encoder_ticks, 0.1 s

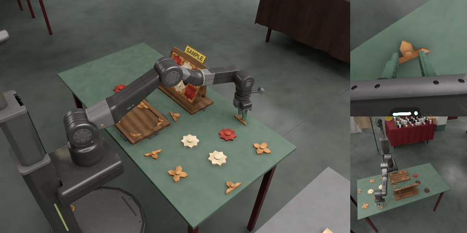R joints 15 74 24 -1 75 10, 794 -266 35, 11 -5 -99, -42 -91 0, 38. Torso joints 433. Base. Camera -176 -945 1061, 46 58 -67, 79 -62 0
2216,2891,2325,2034,2898,2166,38,433,0,0,2048

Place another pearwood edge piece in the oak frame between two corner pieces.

2216,2897,2328,2033,2889,2166,38,433,0,0,2048
